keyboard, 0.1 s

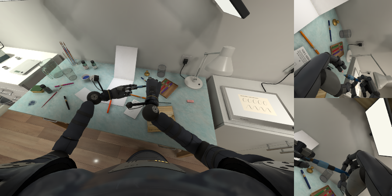R 26 441 398, 11 70 71, 4 -72 70, 0, tips 17 36 105, 20 54 108, 6 44 69, -10 40 62, -19 36 58. L -78 452 387, 98 -18 0, -12 -63 -77, 37, tips 15 -20 124, 23 -72 125, 6 -73 125, -10 -40 66, -22 -39 60. Base. Head 0 55. Camera 700, 0 82 57, 100 0 0

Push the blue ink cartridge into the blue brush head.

L> d8 r1 x7 thumb 0 -1 0 index 0 1 0 middle 0 1 0
